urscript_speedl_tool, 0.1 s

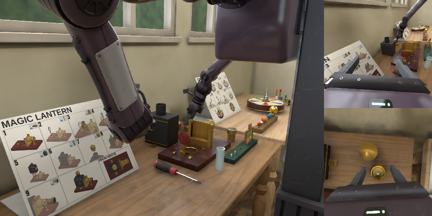R 154 440 1428, -34 93 17, 45 0 90, 72. L -85 238 808, -1 20 98, 96 26 -4, 110. Base. Camera 1292, 0 25 97, 100 -2 0

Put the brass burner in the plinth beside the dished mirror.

speedl(in_tool([-0.002, 0.005, 0.001, 0.00, 0.00, 0.00]), a=5) # right
rq_move(182) # right
speedl(in_tool([0.000, 0.000, 0.000, 0.00, 0.00, 0.00]), a=5) # left
rq_move(0) # left
set_base([0.000, 0.000, 0.00])
